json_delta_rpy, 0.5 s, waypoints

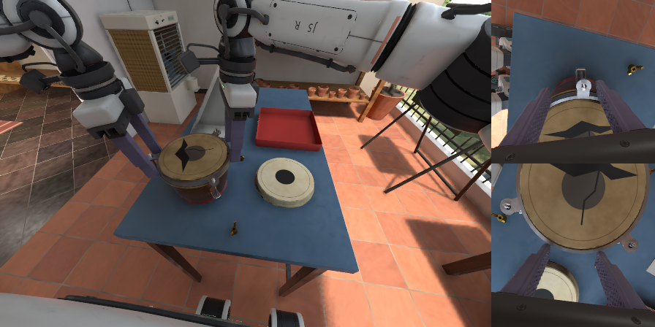R 469 92 128, -4 10 -99, 93 37 0, 70. L 397 270 127, 4 -11 -99, 93 38 -1, 70. Base. Head 8 46. Camera 150 11 405, 69 10 -72, 14 -99 0

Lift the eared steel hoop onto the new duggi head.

{"right": {"position": {"x": -4.3, "y": 8.8, "z": 41.8}, "rotation": {"roll": 1.7, "pitch": 0.4, "yaw": 0.1}}, "left": {"position": {"x": 2.6, "y": -6.7, "z": 43.0}, "rotation": {"roll": -1.6, "pitch": -0.8, "yaw": -0.3}}, "base": {"forward": -0.1, "left": 0.1, "turn_left": 0.0}}
